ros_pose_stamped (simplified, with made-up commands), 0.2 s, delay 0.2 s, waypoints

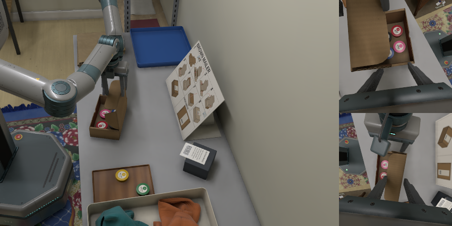R 592 2 982, 7 0 -100, 100 1 7, 60. L 562 118 856, 0 -28 -96, -100 0 0, 88. Base. Camera 837 -1083 2092, 0 67 -74, 99 9 9
right_pose: {position: {x: 0.5919, y: 0.0024, z: 0.9822}, orientation: {x: 0.704, y: 0.709, z: 0.025, w: 0.023}}
right_gripper: {position: 0.0599}
left_pose: {position: {x: 0.5617, y: 0.1179, z: 0.8555}, orientation: {x: 0.700, y: -0.701, z: 0.100, w: 0.098}}
left_gripper: {position: 0.0884}
base: {forward: 0.0000, left: 0.0000, turn_left: 0.000}

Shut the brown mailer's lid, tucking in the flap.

right_pose: {position: {x: 0.5738, y: 0.0020, z: 0.9534}, orientation: {x: 0.705, y: 0.709, z: 0.011, w: 0.008}}
right_gripper: {position: 0.0302}
left_pose: {position: {x: 0.5599, y: 0.1193, z: 0.8429}, orientation: {x: 0.703, y: -0.699, z: 0.094, w: 0.092}}
left_gripper: {position: 0.0885}
